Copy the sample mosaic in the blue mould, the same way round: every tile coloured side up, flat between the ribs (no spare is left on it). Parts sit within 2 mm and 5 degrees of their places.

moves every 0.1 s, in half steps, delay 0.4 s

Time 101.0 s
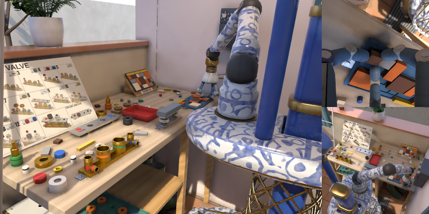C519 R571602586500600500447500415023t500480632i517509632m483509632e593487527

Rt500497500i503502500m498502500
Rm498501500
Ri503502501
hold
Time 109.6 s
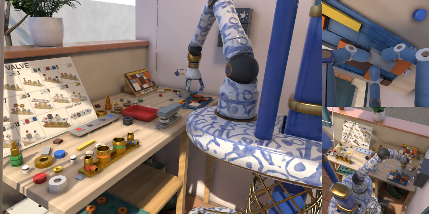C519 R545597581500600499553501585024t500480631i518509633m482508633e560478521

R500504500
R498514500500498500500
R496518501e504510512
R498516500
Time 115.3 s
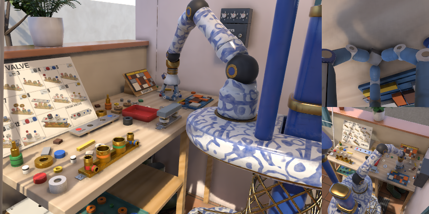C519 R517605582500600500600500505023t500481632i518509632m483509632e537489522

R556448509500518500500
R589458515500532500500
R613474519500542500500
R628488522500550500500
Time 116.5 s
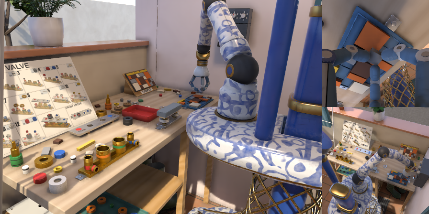C519 R560594589500600500588500452023t500481632i518509632m483509632e554482524

hold
hold
R498506500500498498500
R496514501
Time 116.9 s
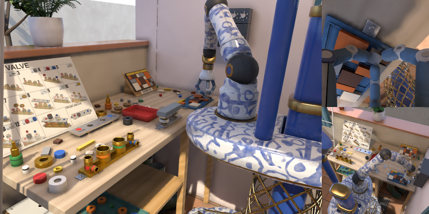C519 R566599590499600500585500447023t500481632i518510632m483509632e557485527

R496514501500498500500t500501499
R500510500
R500506500
Rm506499497
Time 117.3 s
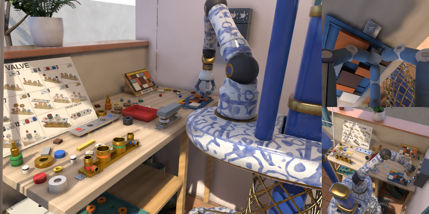C519 R566600590500600500585500448023t500481632i518510632m483509632e556485527

hold
hold
R502500500
R504500497500502500500
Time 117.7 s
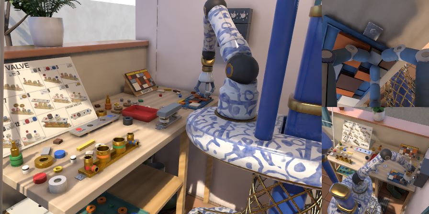C519 R566602590500600500586500448023t500481632i517510632m483509632e556486528

Ri495498497
hold
hold
Rt500501500i497499499m503499499
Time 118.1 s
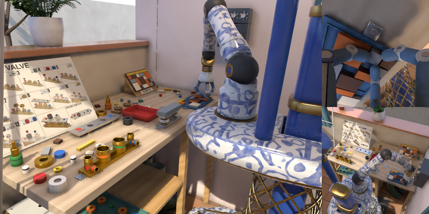C519 R566602590500600500586500448023t500481632i517510632m483509632e556486528

Rt500501500i499500500m500500501
Rt500499500i501501500m499501500
Rt500498500i502501500m498501500
Rt500497500i503501500m497502500
Rt500497500i502501500
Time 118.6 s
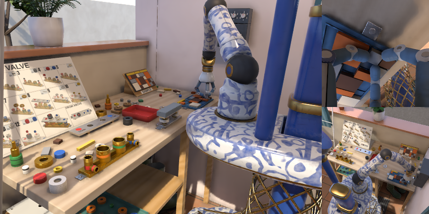C519 R566602590500600500585500448023t500481632i518510632m483509632e556486528

Rm498501500
Rm498501500
hold
hold
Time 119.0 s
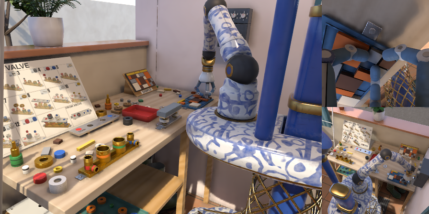C519 R566602590500600500585500448026t500480632i519511633m482510632e556486528

hold
R495478505500496500500t500499500i501501500m498501500
R483460510500486500500
R455462528500452500500e500496498
R429476546500418500500t500499501m500500501e498512512
R422488551500400500500t500499501e497526521
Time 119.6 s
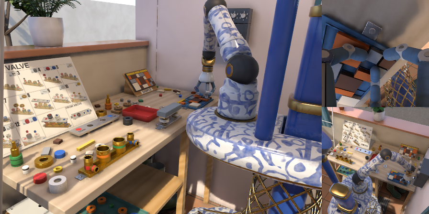C519 R566602590500600500585500448030t500478632i520511633m480511632e556486528

R423494546500394500500
R429498544500394500500
R429502544500396502500
R427506546500398502500
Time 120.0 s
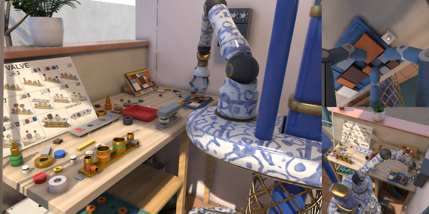C519 R557595595500600500598500478032t500477632i521512633m478512632e556486528

R425510546500406502500
R440520536500432502500
R461526523500462500500
R481518513502484500500
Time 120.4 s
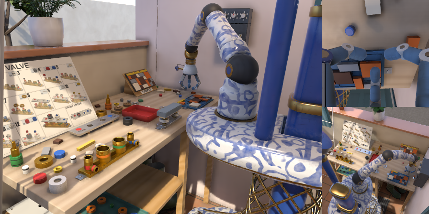C519 R542594605501600500585500553033t500476633i521512633m478512633e554494533

hold
hold
hold
R498514500500500502500
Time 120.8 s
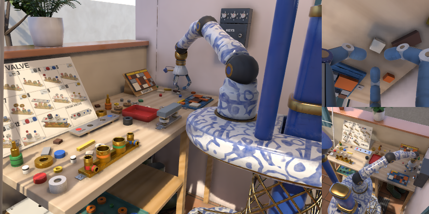C519 R529598612501600499548500588033t500476633i521512633m479512633e551506539

R498526500500498502500
R500528500500498500500
R500522500
R500512500
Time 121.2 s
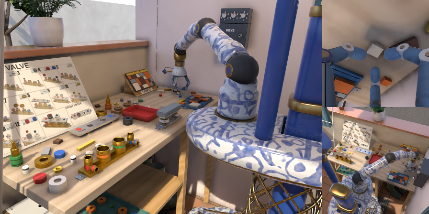C519 R529599613500600500546500589033t500476633i521512633m479512633e551507539

R500504500
hold
hold
Rt500503500i498499500m503499500
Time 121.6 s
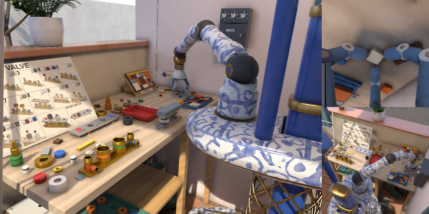C519 R528604613500600500545500589033t500476633i521512633m479512633e550510540

Rt500508500i493496500m508496500
Rt500501499i498499499m502499498
Rt500503498i495497497m505497497
hold
Ri496498498m504498498
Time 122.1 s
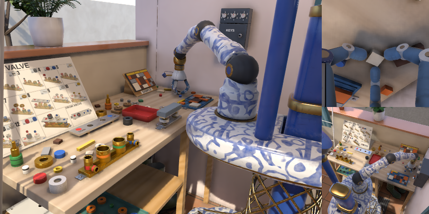C519 R528605613500600500546500589030t500477633i520512633m480512633e550510541

hold
hold
hold
hold
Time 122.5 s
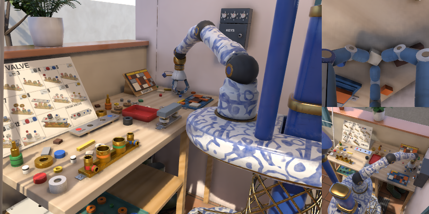C519 R528605613500600500546500589023t500481631i517509632m483509632e550510541

R502482500
R505462495
R521448475500502500500
R540448450500504500500
R563460425500506500500
R579480407498508500500
R582498401498510500500e546420448
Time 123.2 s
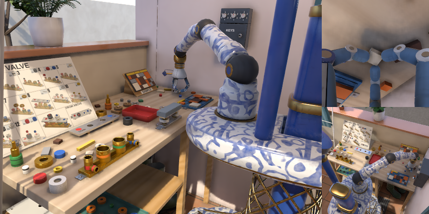C519 R529601612500600500545500589023t500481631i517509632m483509632e551507540

R576510405498510500500
R555522430
R535530459
R516524484
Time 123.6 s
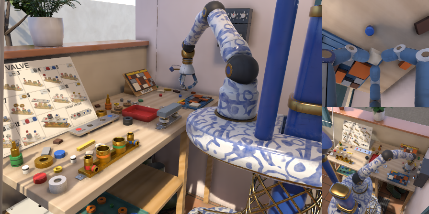C519 R541593598500600501549499587023t500481631i517509632m483509632e557488530

hold
R500500498
hold
R500502500
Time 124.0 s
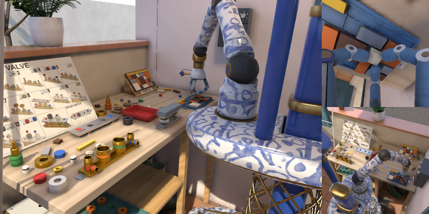C519 R553597584499600501553499585023t500481631i517509632m483509632e563479523

R500508500
R502516500
R502516498
R502512498
R500506500
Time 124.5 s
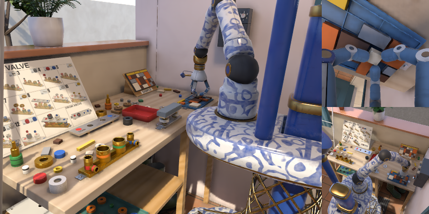C519 R554599583500600500553500585023t500481631i517509632m483509632e564480524

hold
hold
hold
Rt500501500i498499499m502499499
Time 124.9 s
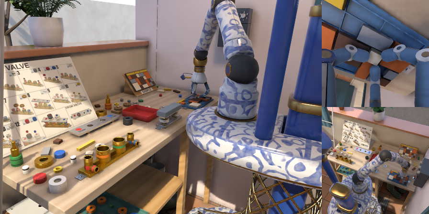C519 R554602583500600500553500585023t500481631i517509632m483509632e563481525

Rt500499500i499500500m501500500
Ri501501500m499501500
Rt500498500i502501500m498501500
Rt500498500i503501500m497501500
Rt500497501i502502501m498501501
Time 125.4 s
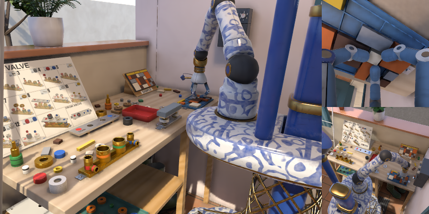C519 R554602583500600500553500585023t500481631i517509632m483509632e563481525

Rm498501501
Ri501501501m499501501
hold
Rm499501500
Ri502501500
